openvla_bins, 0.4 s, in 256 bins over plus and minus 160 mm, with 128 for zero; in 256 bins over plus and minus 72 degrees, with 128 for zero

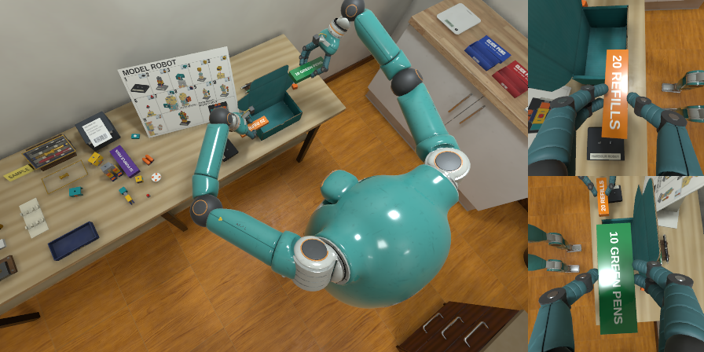R 170 -407 1013, -46 50 73, -52 -82 24, 45, tips 0 -31 146, 12 30 147, -12 31 146. L -54 -198 1082, 36 -6 93, 54 83 -16, 27, tips 0 24 145, 12 -19 147, -12 -23 147. Base. Camera 1877, 7 -34 -94

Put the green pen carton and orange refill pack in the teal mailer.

128 128 128 128 128 128 60 128 128 128 128 128 128 128 128 128 128 128 128 128 128 128 25 128 128 128 128 128 128 128 128 128 112 89 129
